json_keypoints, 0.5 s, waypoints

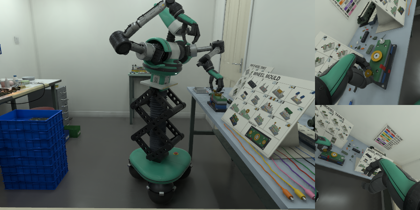R 334 -345 1203, 1 0 -100, 97 26 1, 24, tips 15 27 125, 23 66 126, 6 67 125, -10 40 66, -21 39 59. L 414 -25 903, 1 1 -100, -98 21 0, 18, tips 17 -30 124, 24 -62 125, 6 -64 124, -10 -40 64, -21 -39 58. Base. Camera 743 -1418 1164, -47 84 -26, 87 49 2
{"right": {"points": [332.4, -345.4, 1322.7, 312.5, -350.6, 1202.5, 355.0, -339.2, 1203.0], "thumb": [15.1, 27.2, 124.6], "index": [23.4, 65.7, 125.6], "middle": [6.0, 66.7, 125.0], "ring": [-9.9, 40.2, 65.9], "little": [-20.9, 39.1, 59.4]}, "left": {"points": [413.6, -26.2, 1022.9, 395.5, -21.1, 902.8, 433.1, -29.1, 903.0], "thumb": [16.7, -29.6, 124.0], "index": [23.5, -61.8, 124.8], "middle": [5.5, -64.2, 124.5], "ring": [-9.8, -39.8, 64.1], "little": [-20.9, -39.4, 57.6]}, "base": [0.0, 0.0, 0.000]}

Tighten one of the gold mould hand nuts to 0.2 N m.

{"right": {"points": [333.9, -344.3, 1322.3, 312.9, -349.8, 1202.3, 355.3, -338.6, 1202.3], "thumb": [15.2, 26.8, 124.6], "index": [23.4, 66.1, 125.5], "middle": [6.0, 66.0, 125.0], "ring": [-10.0, 40.3, 66.0], "little": [-20.9, 38.7, 59.3]}, "left": {"points": [415.0, -24.0, 1023.1, 411.2, -13.3, 903.1, 421.5, -34.3, 903.2], "thumb": [15.5, -49.5, 116.9], "index": [22.4, -53.8, 122.0], "middle": [5.7, -55.6, 120.9], "ring": [-9.7, -39.6, 58.6], "little": [-21.0, -40.0, 53.6]}, "base": [-0.4, 0.1, 0.000]}
